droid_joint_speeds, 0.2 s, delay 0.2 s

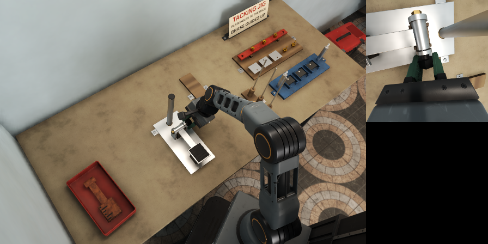R joints 40 25 108 35 45 -132, 459 -235 51, 35 23 -91, 88 -41 23, 25. Torso joints 414. Base. Camera 295 303 1088, 16 -45 -88, -88 -47 8

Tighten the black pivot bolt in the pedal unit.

[-0.10, 0.92, -1.29, -0.37, 1.82, 0.81, 0.60, 0.001, 0.000, 0.000, 0.00]
